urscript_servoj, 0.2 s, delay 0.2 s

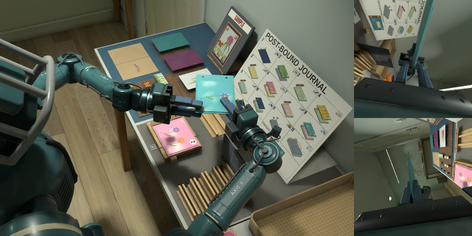R joints 63 8 -29 57 -65 72 23, 597 36 255, -2 100 1, 0 1 -100, 4. L joints 65 47 -66 127 6 -43 -23, 520 48 253, 82 -57 -2, 1 -2 100, 25. Torso joints 302. Base. Camera 146 -652 1021, 29 64 -71, 92 -40 0
servoj([1.1016, 0.1392, -0.5059, 0.9917, -1.1350, 1.2564, 0.4096]) # right
rq_move(247) # right
servoj([1.1262, 0.8239, -1.1505, 2.2237, 0.1065, -0.7475, -0.3950]) # left
rq_move(198) # left
set_torso([0.302])
set_base([0.000, 0.000, 0.0000])

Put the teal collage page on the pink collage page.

rq_move(255) # right
rq_move(252) # left
set_base([0.000, 0.000, -0.0001])
